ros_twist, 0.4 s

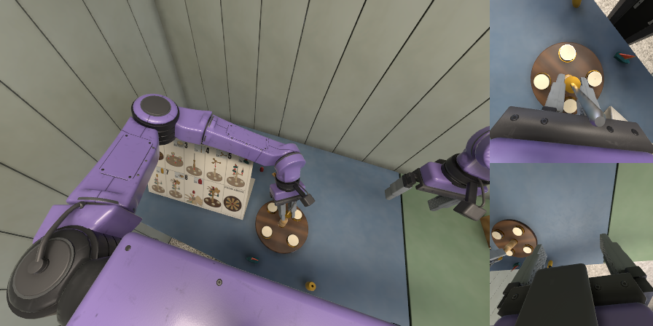R 421 -341 272, 0 0 -100, 0 -100 0, 94. L 344 -56 124, -36 -23 -91, -54 84 0, 24. Base. Head 17 56. Camera 118 21 710, 54 16 -83, 29 -96 0

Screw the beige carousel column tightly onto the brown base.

right_twist: {linear: {x: 0.000, y: 0.000, z: 0.000}, angular: {x: 0.00, y: 0.00, z: 0.00}}
right_gripper: {position: 0.094}
left_twist: {linear: {x: 0.000, y: 0.000, z: -0.018}, angular: {x: 0.00, y: 0.00, z: 0.00}}
left_gripper: {position: 0.000}
cmd_vel: {linear: {x: 0.000, y: 0.000}, angular: {z: 0.000}}
head: {pan: 0.00, tilt: 0.00}
